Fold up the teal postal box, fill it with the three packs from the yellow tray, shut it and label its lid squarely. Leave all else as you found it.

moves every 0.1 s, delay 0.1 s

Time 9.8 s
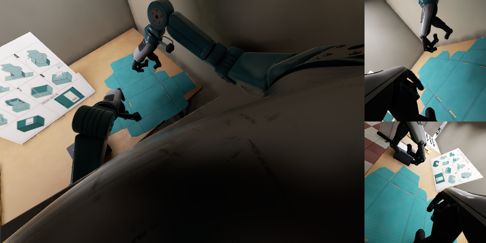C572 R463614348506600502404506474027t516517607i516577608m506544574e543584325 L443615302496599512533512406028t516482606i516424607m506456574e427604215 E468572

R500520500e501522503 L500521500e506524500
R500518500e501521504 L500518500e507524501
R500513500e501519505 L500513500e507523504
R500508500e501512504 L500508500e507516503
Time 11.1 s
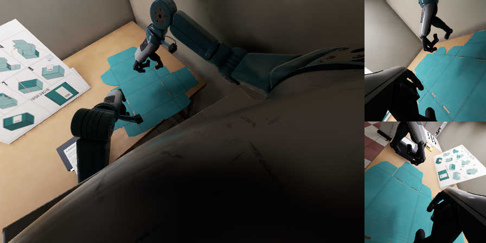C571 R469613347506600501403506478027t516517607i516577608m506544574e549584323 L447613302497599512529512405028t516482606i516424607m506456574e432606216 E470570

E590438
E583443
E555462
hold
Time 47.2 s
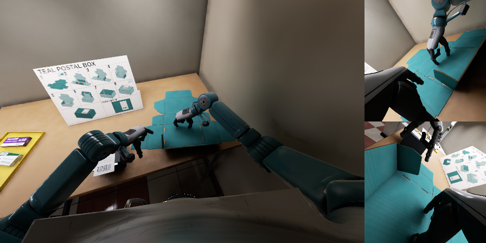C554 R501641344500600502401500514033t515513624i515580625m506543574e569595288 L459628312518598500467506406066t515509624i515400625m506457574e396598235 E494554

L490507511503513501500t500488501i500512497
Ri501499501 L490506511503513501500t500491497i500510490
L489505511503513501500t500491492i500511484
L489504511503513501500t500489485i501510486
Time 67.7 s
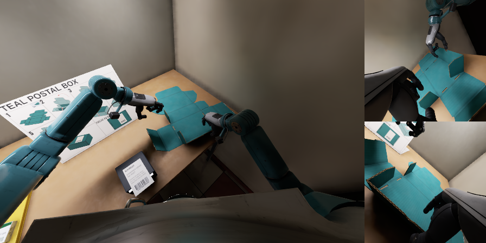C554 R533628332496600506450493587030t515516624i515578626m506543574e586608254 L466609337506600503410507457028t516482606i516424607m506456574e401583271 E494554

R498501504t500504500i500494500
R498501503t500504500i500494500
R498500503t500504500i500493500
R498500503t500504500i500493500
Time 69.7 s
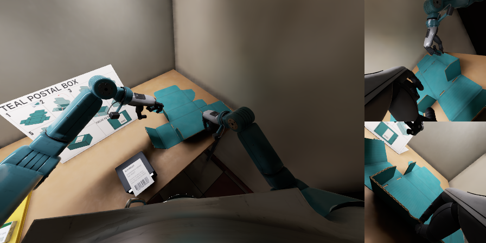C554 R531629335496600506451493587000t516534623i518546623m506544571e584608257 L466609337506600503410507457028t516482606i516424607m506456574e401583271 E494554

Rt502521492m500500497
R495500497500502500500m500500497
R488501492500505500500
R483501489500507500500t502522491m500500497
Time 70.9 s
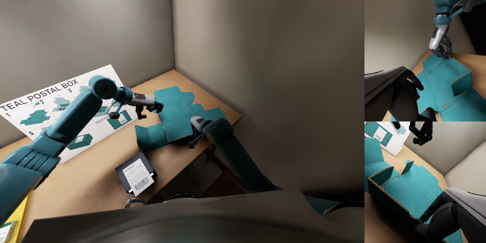C554 R514629325498600507472493596000t515534623i517546624m506544563e570612253 L466609337506600503410507457028t516482606i516424607m506456574e401583271 E494554

R481501490499507500500e492499508
R481501491499507500500e491499509
R481501491500507500500e490499509
R481501491500506500500e487500506
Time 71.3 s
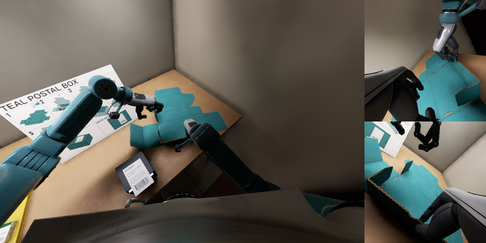C554 R505629321498600507484493598000t515534623i517546624m506545563e566611256 L466609337506600503410507457028t516482606i516424607m506456574e401583271 E494554

R482500491500506500500e482501501
R487500493500505500500e485500498
R494501497
hold
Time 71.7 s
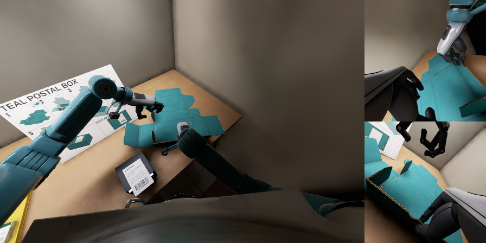C554 R500629318499600508490492599000t515534623i518546624m506545563e561611256 L466609337506600503410507457028t516482606i516424607m506456574e401583271 E494554

hold
R502501504499503500500
R504501508499506500500t504521491
R505501511499507499500
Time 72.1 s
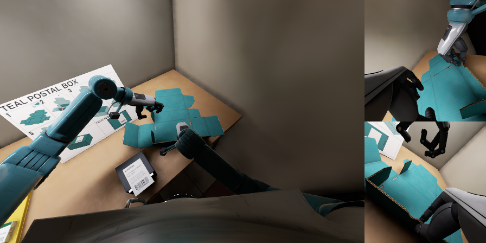C554 R500629319499600507495493600000t515534623i518546624m506545563e560611257 L466610337506600503410507457028t516482606i516424607m506456574e401583271 E494554

R505501511500507499500
R503501507500505500500
R502501503500502500500
hold
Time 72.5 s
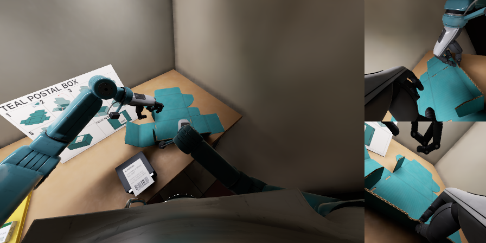C554 R502629322500600507501493600000t515534623i518545624m506545563e558611258 L466610337506600503410507457028t516482606i516424607m506456574e401583271 E494554

hold
L501500500 B500499501
R503502499500501500500 L503500500500501500500 B501497505
R505502497500502500500 L505500499500502500500 B503496510
R506501496500503500500 L507500499500503500500 B505494514
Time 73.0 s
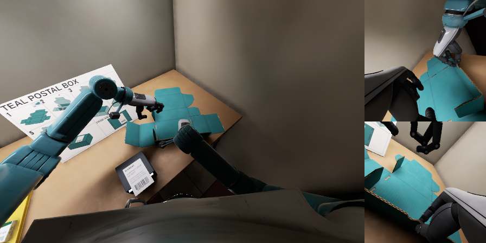C554 R502629322499600507502493600000t515534623i518545624m506545563e559611258 L467609337506600503410507458028t516482606i516424607m506456574e402583272 E494554

R507501496500504499500 L508500499500504500500 B505493517
R507502495500504499500 L508501499500504500500 B505493518
R507502494500504500500t505522491i504482490 L507500498500503500500 B505493517
R505502495499503500500 L506500499500503500500 B504494514
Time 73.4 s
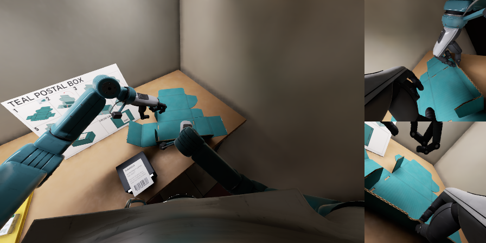C554 R504629320500600508508492599000t515534623i518545624m506545563e559612255 L470610336506600503408507462028t516482606i516424607m506456574e404583273 E494554

R504502497499502500500 L505500500 B503496510
L502500500500501500500 B501498505
L500500500
hold
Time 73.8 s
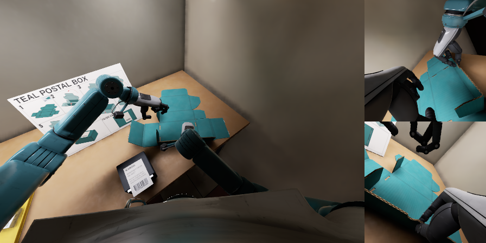C554 R505629318500600507510493599000t515534623i518545623m506545563e559612254 L471610336506600502407507465028t516482606i516424607m506456574e404583274 E494554

hold
R500500500
Lt501501502i500498503
Lt502506510i498491512
Lt501516517i498480517
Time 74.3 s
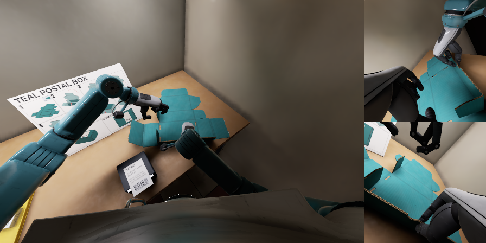C554 R505628318500600507510493599000t515534623i518545623m506545563e559612254 L471609336506600502407507465031t517484609i516421612m506456574e405583274 E494554

Lt499525514i500475512
Lt498522507i501484505
Lt500514501i501491500
Lt499505500
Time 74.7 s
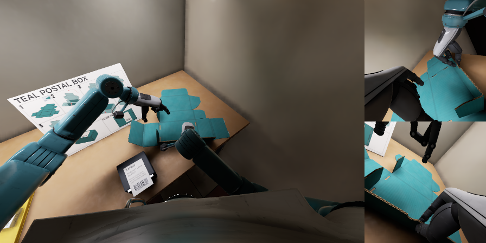C554 R505628318500600507510493599000t515534623i518545623m506545563e559612254 L471609336506600502407507465068t516509623i515396624m506456574e405583274 E494554

Rt506522492 Lt499503500
hold
Rt505520493i503484492 Lt499496501i500501500
Rt502509498i501493497 L503505501t500489502i500506502
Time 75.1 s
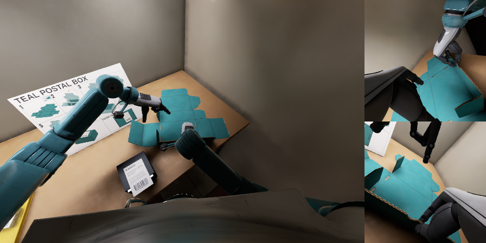C554 R505628318500600507510493599000t515534623i518546624m506545563e559612254 L471610336506600503407507465069t515510624i515395624m506456574e405583274 E494554

Rt499500500i500501500 L507511501500498501500t500487501i500511501
Rt500499500 L509515502499497501500t500488500i500515501
Rt500499500i500502500 L510515502499498501500i500512500
R500501499t501498500i500502500 L509515501500498501500i500511500
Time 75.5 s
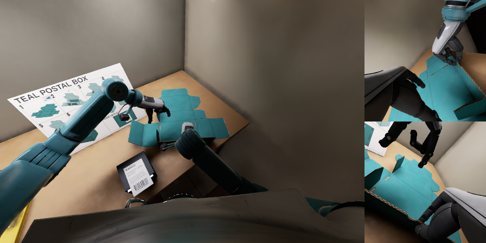C554 R505628318500600507510493599000t514531624i517547624m506545563e559612254 L475615337505600502408505462048t515496626i515410625m506456574e407585274 E494554

R500500498t501497499i500504500 L509515501500497501500t500498498i500505500
R500500497t501490500i498518501m500499505 L510515502500497501500t500493499i500505500
R501500497t500486500i498523501m500499503 L510515502500498502500t500495500i500505500
R501500497t500483501i498525501m500499507 L509515502499498501500t500495500i500504500
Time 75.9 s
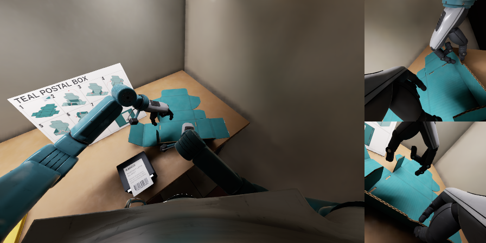C554 R506629317500600507510493599019t515521624i516566625m506544566e559612253 L479622337503600501409503458039t515491624i515418625m506456574e411587274 E494554

R500500496t500482501i499522501 L509515502499497501500t500499500i500501500
R500492497t500482501i499520501m500500506 L509516502500497501500t501490499i501509499m500500499
R500482499t500481500i500519500m500500504 L510515502500498501500t500498500i500501500m500500501
R503475500500497501500t500485500i500516500m500500503 L509515502500498501500t500499500i500499500m500500501
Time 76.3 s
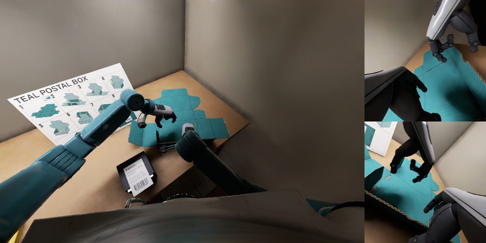C554 R506625316500600507510493599049t515501625i515588626m506543572e558612253 L482628338502600500411502455030t516485624i516424625m506456574e415589274 E494554

R507476499499494501500 L509515502500497501500
R513482498498489502500t500498500 L508516501500497501500t500501500i500498500
R518490497497485502500t500503500 L505518501m500500499
R522495496497483503500 L503520500
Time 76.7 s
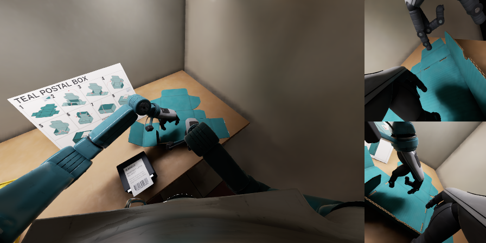C554 R512617315496600503492496600061t515495625i515598626m506543574e563612255 L486636339500600500412500452034t515487624i515420625m506456575e419591274 E494554

R523497495497483503500e538497498 L501520500
R523498494497482504500 L500514500
R524500493497482504500
R524501493497483504500
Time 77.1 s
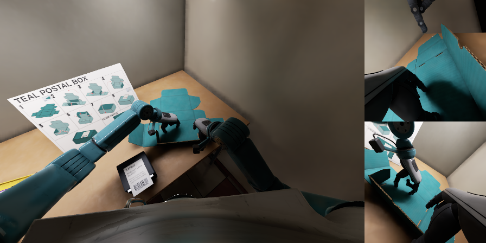C554 R520616312491600498469499595060t515496624i515598626m506543574e580610253 L486640339500600500412501452034t515487624i515420625m506456574e420593273 E494554

R525503492497483504500
R526505492496483505500
R526506492496483506500
R527508491497483506500
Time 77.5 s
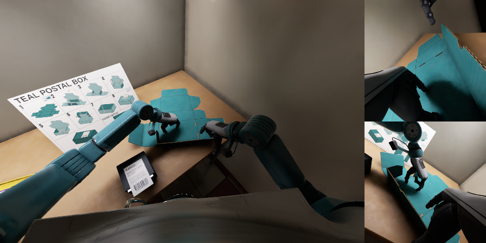C554 R531618309486599491446500584060t515496624i515598626m506543574e597604248 L486640339500600500412501452034t515487624i515420625m506456574e420593273 E494554

R528509491497483506500
R528511491497483506500 Lt500500501
R528513491497483506500e524482486
R527514492497485506500
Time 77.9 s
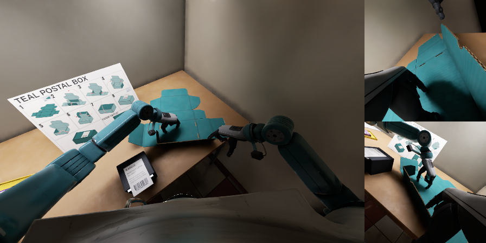C554 R543623305481597483427498568060t515496624i515598626m506543574e611595241 L486640339500600500412501452034t515487625i515420625m506456574e420593273 E494554

R525514493497486506500
R517510496498491504500
hold
R500501500500499500500
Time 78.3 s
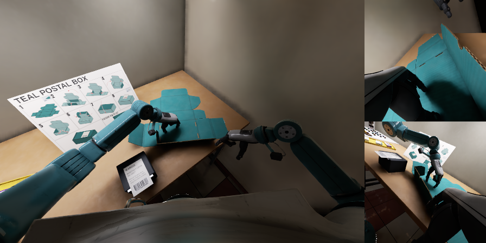C554 R550626303478595478419495558060t515496624i515598626m506543574e614591239 L486640339500600500412500452034t515487625i515420625m506456574e420593273 E494554

R499500500 L500501500500500500500
Lt500500499
L500503500
L500506500
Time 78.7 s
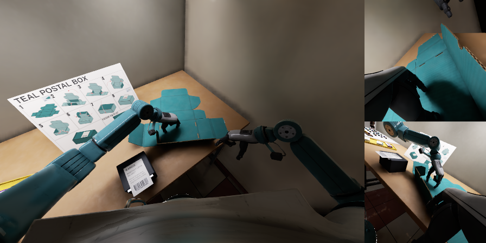C554 R550626303478595478418495558060t515496624i515598626m506543574e615591239 L486640339500600500412500452034t515487624i515420625m506456574e420593273 E494554

R500500500 L500509500
L500512500
L499515499
L498517499
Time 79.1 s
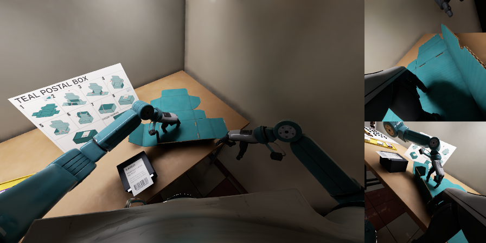C554 R550626303478595478418495558060t515496624i515598626m506543574e615591240 L486641340501600501412501452035t515489624i515422625m506456574e421593274 E494554

Lt500496501i499496501
hold
Lt500495501i499495501
Lt500494501i499494501
hold
R500509503500502500500 L497519498t500494500i499493500
R499521506500504500500 Lt500493500i499492500
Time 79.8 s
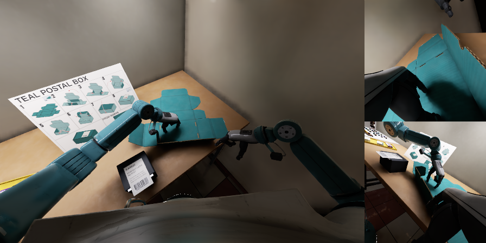C554 R550628303478595478419495559060t515496624i515598626m506543574e614592239 L486640340500600501412501452035t515489625i515423626m506456574e421593274 E494554

R497525511499507500500 L497520499
R496523517500509500500 Lt500493500i499492500
R494516522500512500500
R492508526500515500500 Lt500492500i499491500
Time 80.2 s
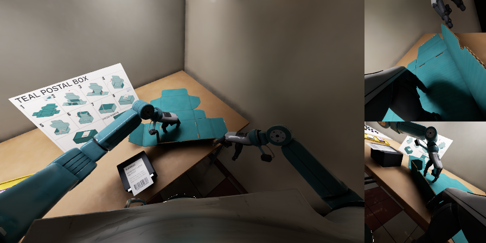C554 R549636308475595480426495567060t515496624i515598626m506543574e609597240 L486641340500600501412500452035t515488625i515422625m506456574e421593274 E494554

R490502526500517499500
R488500524500519499500
R484497521500519499500 Li499490501
R480494518501518499500i500501499 Lt500491500
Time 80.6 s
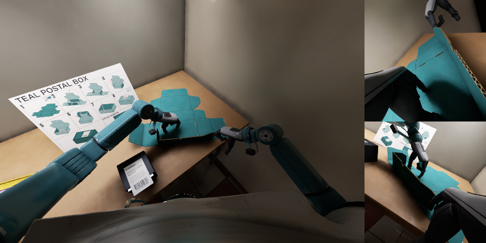C554 R544637317472595487445496583060t515496624i515597626m506543574e601602241 L486641340500600500412500452034t515488625i515421625m506456574e421593274 E494554

R477492514502516498500i500502499 Li499490500
R475490509502515497500i500504499 Lt499491500
R475489504502514496500i500504499 L499520499i498489500
R474490499501514495500i500504499 Lt499491499
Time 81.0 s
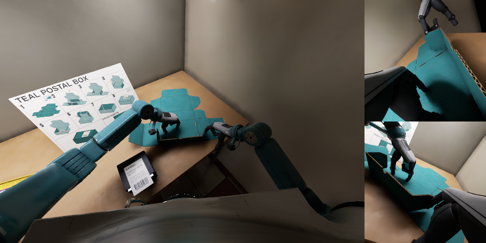C554 R534633322473596495466495594060t515496624i515598625m506543574e588609242 L486641340500600500412500452035t516488625i515419625m506456574e421593274 E494554

R473493495501512494500
R473496494501511493500 Li499491500
R474499494501509494500e474505500
R475501494501508494500i501500500e484503505 Lt499490500
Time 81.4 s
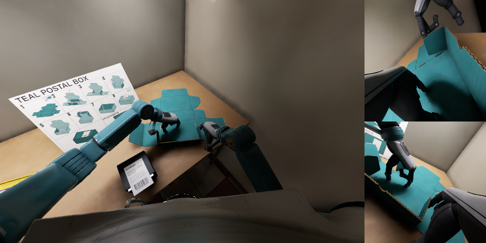C554 R522630319482598502484495599061t515496624i514600625m506543574e575613241 L486641340501600501412501452035t515487624i515419626m506456574e421593274 E494554

R482502496501505496500e491501505 Li499492500
R492502499e497501502
Ri501499501
hold
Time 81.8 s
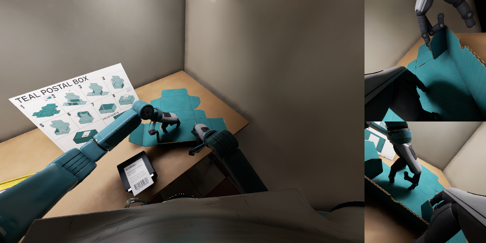C554 R517630317485599504489494599061t515496624i515600625m506543574e572613242 L486641340500600501412501452035t515487624i515419626m506456574e421593274 E494554

Ri501498501 Li500492500
Rm500501501 Lt499489499
Ri500498500
R501503504i500498500 Li500493499
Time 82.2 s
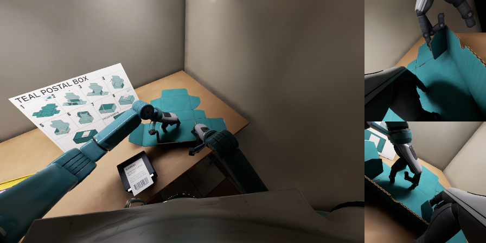C554 R517630317485599504489494599061t515496624i516599625m506544574e572613242 L486641340500600501412501452035t515487624i515419626m506456574e421593274 E494554

hold
Li500494500
Rm499500501
hold
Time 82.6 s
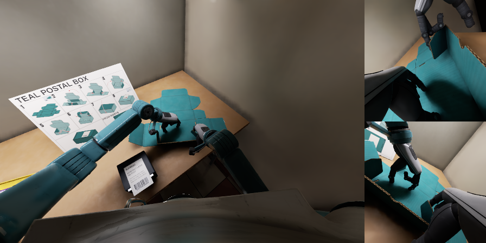C554 R517630318485599504489494599060t515496624i516598625m506544574e572613242 L486641340500600501412500452035t515487624i515418625m506456574e421593274 E494554

Rt501502500i503501500 Li499495501
Rt503517500i506493501
Rt504531500i505479502 Lt498489500
Rt503530501i503497500 Li500495501
Rt502523501i501490500
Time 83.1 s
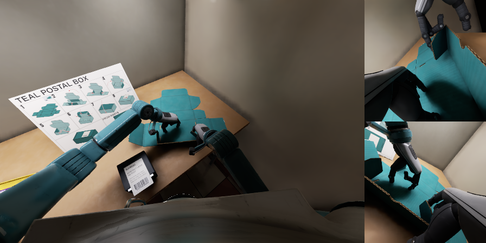C554 R517631318486599504489494599034t518516625i521587627m505544575e572613242 L486641340500600501412501452035t515488624i515419625m506456574e421593274 E494554

Rt501518499i500479498 Lt499488499i500495500
Rt501512499i501479499
Rt501517496
Rt501521493 Lt498487499
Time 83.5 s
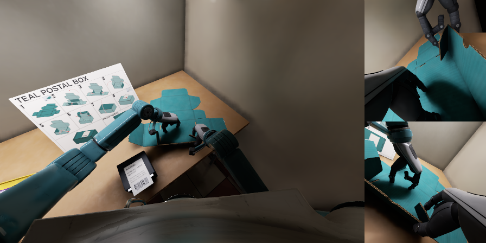C554 R517631318485599504489494599007t519535625i522571626m505544575e572613242 L486641340500600501412501452035t515487624i515419625m506456574e421593274 E494554

Rt499519493
Rt498514494 Li500496500
Rt497509495m500499500
Rt496505496
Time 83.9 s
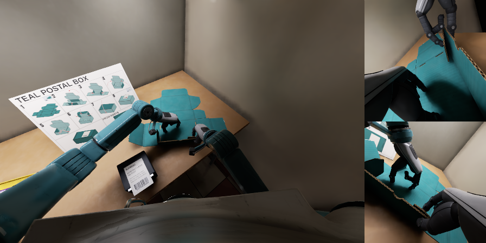C554 R517631317486599504488495599000t518546622i522570626m505544575e572613242 L486641340500600501412500452035t515487624i515419625m506456574e421593274 E494554

Rt498499500
Rt498496501i500501501 Lt498487499i500497500
Rt497484504i499512502 Li500497501
Rt497464504i496525501
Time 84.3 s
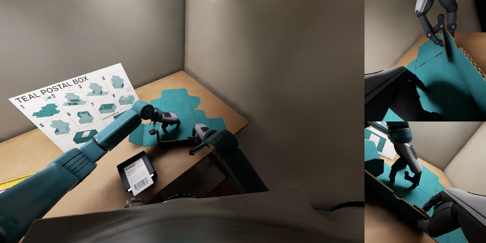C554 R517631318486599504489494599000t516542623i522571626m506543575e572613242 L486641340500600500412500452035t515487624i515419625m506456574e421593274 E494554

Rt499454501i496529498m501500500
Rt501458497i498524496 Lt498486499i500497501
Ri496513496 Li500497500
Ri497506498
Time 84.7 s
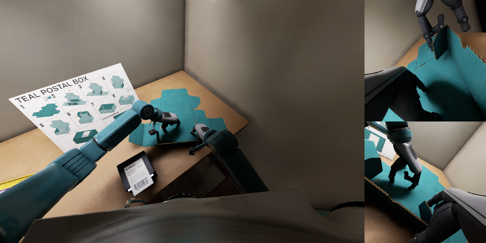C554 R517631318485599504489494599062t515495625i519602625m506543575e572613242 L486641340501600501412501452035t515488624i515419626m506456574e421593274 E494554

Li500497500
Lt498485499
R503502503
R508502504499500501500m499501500
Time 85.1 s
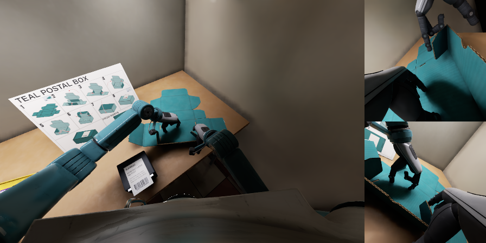C554 R518631318485599504489494599071t515488623i516606624m507543574e573613242 L486641340500600501412500452035t515487625i515419625m506456574e421593274 E494554

R512503504499500502500 Li500498500
R514503504499499503500
R514502505500497503500 Lt498485498
R514501505500496502500 Li500499500
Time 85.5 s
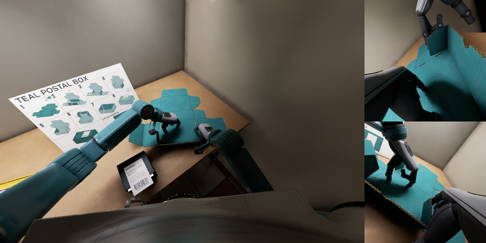C554 R523631319482598503487495599072t515488623i515606624m506544574e578612241 L486641340500600500412500452035t515487625i515419625m506456574e421593274 E494554

R514500505499495502500m501499500 Li500499501
R515500506499493501500
R519499508500490500500
R524498509500487500500 Li500499501
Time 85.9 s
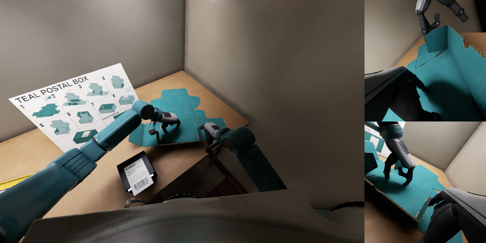C554 R528631320481598501479495598072t515488623i515606624m506543575e587609243 L486641340500600501412501452034t515487624i515419625m506456574e421593274 E494554

R528495511500484500500
R528491514500482499500
R522490513500485499500 Li500499500
R511495508500492500500
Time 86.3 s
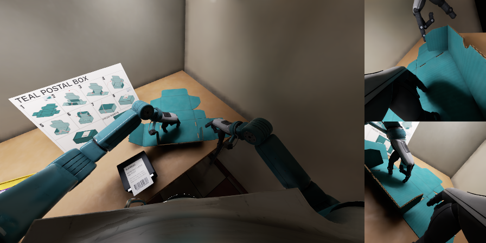C554 R539627324482598497456494590071t515488623i515606624m507543574e602601250 L486641340501600501412501452033t514486624i515420626m506456574e421593274 E494554

hold
R500502502499500500500 Lt499487499
hold
hold
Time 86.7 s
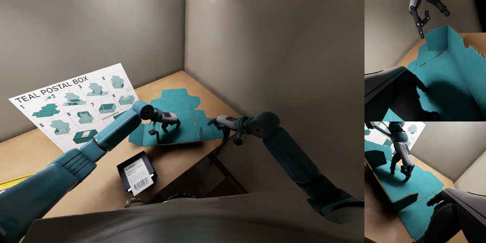C554 R541626325482598496453495588071t515488623i515606624m507543574e603600250 L486641340501600501412501452032t514485624i515420625m506456574e421593274 E494554

R500501502 Lt499488499
Lt499488500
Lt499489500
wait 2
Lt500490499
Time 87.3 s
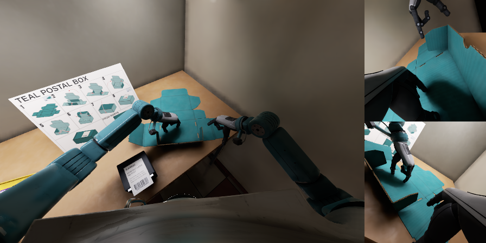C554 R541626325482598496453495588071t515488623i515606624m507543574e603600250 L486641340500600501412500452032t515485624i515420625m506456574e421593274 E494554

hold
Li500498500
Lt500490499
hold
Lt500491500
hold
Lt500492500
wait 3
Lt501493499
hold
hold
Lt501493500
hold
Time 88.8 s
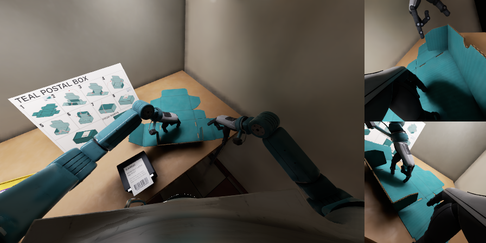C554 R541626325482598496453495588071t515488623i515606624m507543574e603600250 L486641340500600501412501452033t515486624i515420625m506456574e421593274 E494554

hold
Li500497501
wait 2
Lt501493500
hold
Li499496500
Lt501494501
hold
Lt502494501
hold
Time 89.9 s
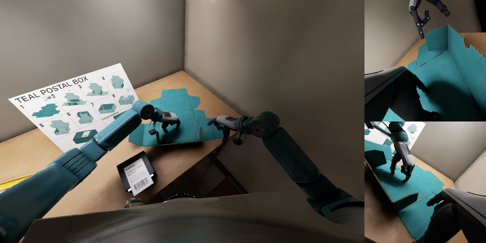C554 R541626325482598496453495588071t515488623i515606624m507543574e603600250 L486640340500600501412500452033t515486625i515421625m506456574e421593274 E494554

Lt502495500i499495500
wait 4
Lt502496500
Li499495500
R500502503500499500500t500508502i500492502 Lt503496500
R502504506501494499500t500513502i500487502
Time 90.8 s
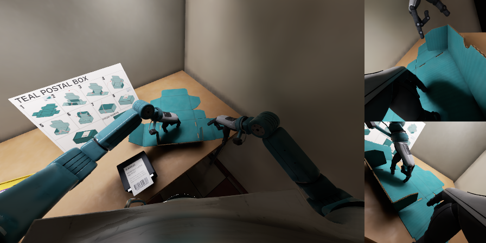C554 R541627325482598496451494587066t515491624i516601625m507543574e603600250 L486641340500600501412500453033t515486624i515420625m506456574e421593274 E494554

R505506510502488499500t500515500i500484497 Lt503496500i500494500
R508506512503485499500t500512496i500488494
R509505513503485499500t500510491i500489487 Lt503497500
R508505514503486500500t500512483i500489485 Li499494501
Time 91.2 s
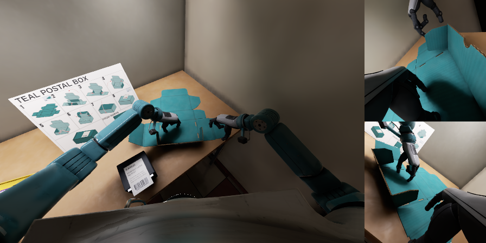C554 R544628329485599497436492576042t516506621i516585619m507543574e607596255 L486641340500600501412500453033t515486624i516420625m506456574e421593274 E494554

R508504514503486500500t500510486i500493490
R509504514503487500500t500505491i501497494
R509504514502487499500t499501500i500501500
R509504514502488499500t500507500i501494498m500500498 Lt502497501
